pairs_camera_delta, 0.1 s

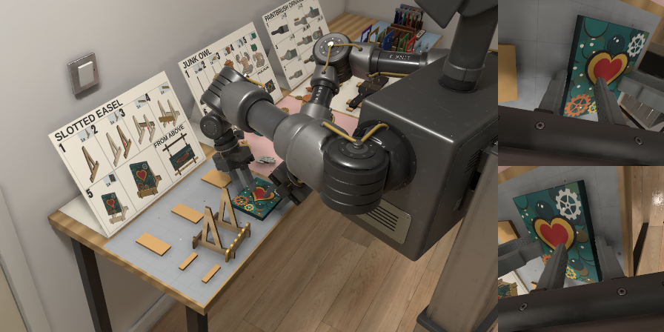R 68 95 1390, -45 51 73, 71 70 -6, 37. L -8 62 1430, 38 87 32, 74 -8 -67, 36. Base. Camera 1791, 3 -79 -61

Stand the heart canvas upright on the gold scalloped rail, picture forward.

R: position x=-5 y=-1 z=+4 rotation rx=+0.0 ry=-0.1 rz=+0.1 grip=-1 | L: position x=+4 y=+2 z=-1 rotation rx=-0.1 ry=+0.1 rz=-0.1 grip=-1 | base forward=+0 left=+0 turn_left=+0.0
